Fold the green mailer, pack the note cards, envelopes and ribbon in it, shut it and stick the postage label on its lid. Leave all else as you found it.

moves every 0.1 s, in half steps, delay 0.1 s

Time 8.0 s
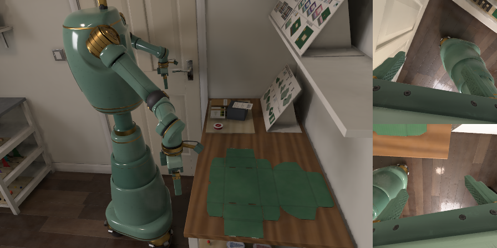C530 R480663423500600501513501401110e463618492 L452673670500600500514500401110e392598704

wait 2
R497500500500496503500
R496500498496488508500
R493500498495482512500
R490500498494474518500
R488498495494466524500
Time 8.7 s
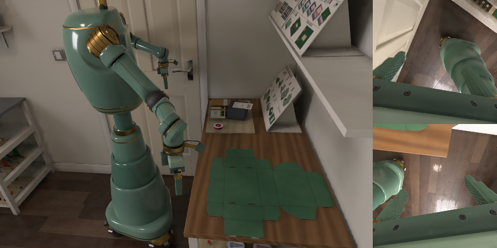C530 R480663423495600498521499402110e463618492 L452673670500600500514500401110e392598704

R486496493492460531500
R485494492490452535500
R485490489491446542500
R488482486492440549500
R493474485494434555500
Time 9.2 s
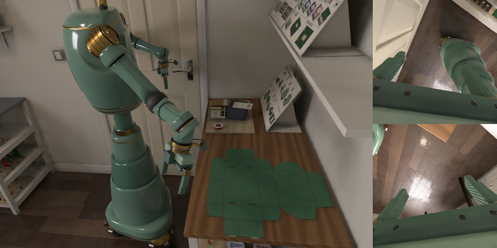C530 R476662420469593483559505419110e461620494 L452673670500600500514500401110e392598704

R497466484495430562500
R506458485495426572500e490512513
R517448486496426582500e488514513
R533440490496424592500e487514516
R551434499496426600500e487516519
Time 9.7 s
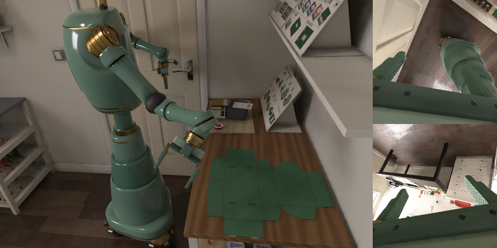C530 R477651416441561447580552470110e460622498 L452673670500600500514500401110e392598704

R570428515495430609500e487516522
R590424532490436618500e484516521
R612426555482440628500e482516523
R633434587471444637500e478518524
R657446624458448643500e477520525
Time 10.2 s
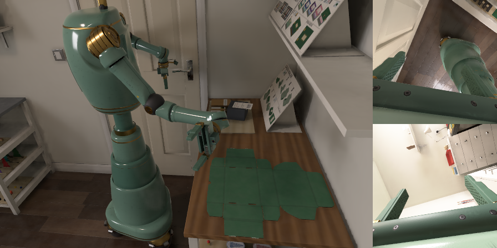C530 R499632423459495409498600496110e456626504 L452673670500600500514500401110e392598704

R681464672441448644500e476520528
R688490702434444629500e478516524
R672514698443440600500e484510519
R642528666466438568500e489506509
R618532641487436547500
